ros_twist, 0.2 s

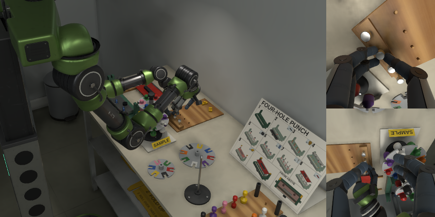R 602 8 987, -16 27 -95, -98 -19 11, 46, tips 0 -32 146, 12 31 147, -12 31 147. L 634 161 853, 0 0 -100, 82 -58 0, 7, tips 0 13 144, 12 -13 146, -12 -8 145. Base. Camera -180 -1232 2038, 39 71 -58, 88 -47 2

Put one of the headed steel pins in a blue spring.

right_twist: {linear: {x: 0.000, y: 0.000, z: 0.000}, angular: {x: 0.00, y: 0.00, z: 0.00}}
right_gripper: {position: 0.047}
right_thumb: {thumb_x: 0.000, thumb_y: 0.000, thumb_z: 0.000}
right_index: {index_x: 0.000, index_y: 0.000, index_z: 0.000}
right_middle: {middle_x: 0.000, middle_y: 0.000, middle_z: 0.000}
left_twist: {linear: {x: 0.000, y: 0.000, z: 0.000}, angular: {x: 0.00, y: 0.00, z: 0.00}}
left_gripper: {position: 0.000}
left_thumb: {thumb_x: 0.000, thumb_y: 0.000, thumb_z: 0.000}
left_index: {index_x: 0.000, index_y: 0.000, index_z: 0.000}
left_middle: {middle_x: 0.000, middle_y: 0.000, middle_z: 0.000}
cmd_vel: {linear: {x: 0.000, y: 0.000}, angular: {z: 0.00}}
